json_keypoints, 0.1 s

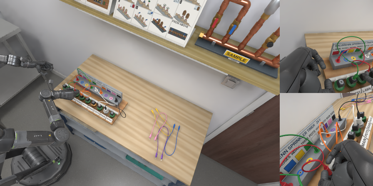R 540 -99 957, 75 33 -57, 39 -92 0, 7, tips 18 31 107, 18 61 108, 6 44 71, -10 40 65, -22 40 58. L 486 89 1044, 13 -69 -72, -98 -18 -1, 14, tips 17 -27 106, 17 -67 107, 6 -44 74, -10 -40 66, -21 -39 60. Base. Camera 225 -860 2035, 49 28 -83, 63 -77 10
{"right": {"points": [449.9, -137.6, 1025.3, 535.1, -86.2, 956.9, 545.6, -110.8, 956.8], "thumb": [17.9, 30.6, 107.4], "index": [18.0, 61.2, 108.1], "middle": [6.5, 43.6, 71.1], "ring": [-9.8, 39.6, 65.2], "little": [-21.6, 40.2, 58.0]}, "left": {"points": [470.4, 171.6, 1130.3, 468.8, 86.2, 1044.3, 502.3, 92.2, 1044.5], "thumb": [17.0, -26.6, 106.1], "index": [17.2, -67.3, 107.5], "middle": [6.5, -43.8, 73.8], "ring": [-10.2, -40.0, 66.1], "little": [-21.5, -39.2, 59.6]}, "base": [0.0, 0.0, 0.000]}

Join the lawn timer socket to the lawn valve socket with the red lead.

{"right": {"points": [451.0, -136.8, 1031.1, 536.6, -86.2, 962.7, 546.5, -109.3, 962.6], "thumb": [18.4, 31.8, 106.8], "index": [18.1, 60.9, 107.8], "middle": [6.5, 43.6, 72.6], "ring": [-9.8, 39.5, 65.5], "little": [-21.6, 39.2, 59.0]}, "left": {"points": [470.3, 171.5, 1130.2, 468.8, 86.1, 1044.2, 502.1, 92.1, 1044.4], "thumb": [17.3, -26.3, 106.4], "index": [16.7, -67.1, 107.3], "middle": [6.5, -43.9, 73.6], "ring": [-10.2, -40.0, 65.8], "little": [-21.1, -39.3, 59.2]}, "base": [-0.1, -0.2, -0.001]}
